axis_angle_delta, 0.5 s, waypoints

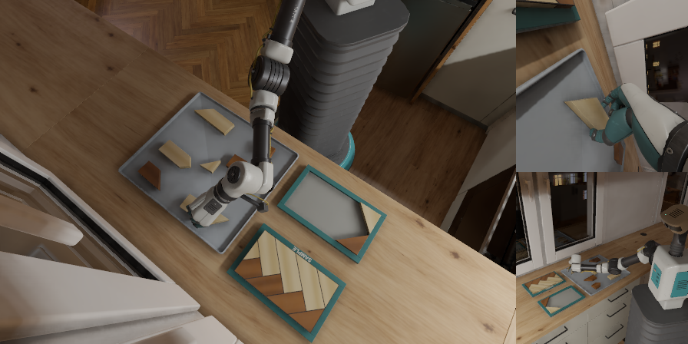R 412 -693 22, -44 -32 -84, 57 -82 2, 30, tips 15 13 124, 15 73 125, 6 43 73, -10 40 65, -21 39 59. Base. Camera 702 -619 851, -38 15 -91, 38 92 -1

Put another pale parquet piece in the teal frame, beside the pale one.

position: 0.8 1.8 4.0; rotation: 0.00 0.01 1.00 5.5; gripper: 1.5; thumb: 0.0 1.0 -0.1; index: 0.1 -0.9 -0.1; middle: 0.0 0.0 -0.6; ring: 0.0 0.0 -0.6; little: 0.1 0.0 -0.4
base: 0.0 0.0 0.0
